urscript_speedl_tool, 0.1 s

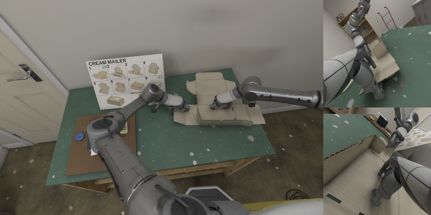R 292 816 497, -1 100 6, -100 -1 0, 30, tips 14 19 122, 16 83 123, 6 47 80, -11 44 72. L 59 798 474, 23 97 -1, -97 23 3, 30, tips 14 -19 122, 16 -82 123, 7 -47 80, -11 -43 71. Base. Camera 823, -5 84 54, 100 6 0

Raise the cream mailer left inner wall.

speedl(in_tool([0.000, 0.000, 0.000, 0.00, 0.00, 0.00]), a=5) # right
rq_move(217) # right
set_thumb([0.000, 0.000, 0.000]) # right
set_index([0.000, 0.000, 0.000]) # right
set_middle([0.000, 0.000, 0.000]) # right
set_ring([0.000, 0.000, 0.000]) # right
speedl(in_tool([-0.001, -0.128, -0.106, 0.08, -0.04, 0.01]), a=5) # left
rq_move(181) # left
set_thumb([0.000, 0.000, 0.000]) # left
set_index([0.000, 0.000, 0.000]) # left
set_middle([0.000, 0.000, 0.000]) # left
set_ring([0.000, 0.000, 0.000]) # left
set_base([0.000, 0.000, 0.00])
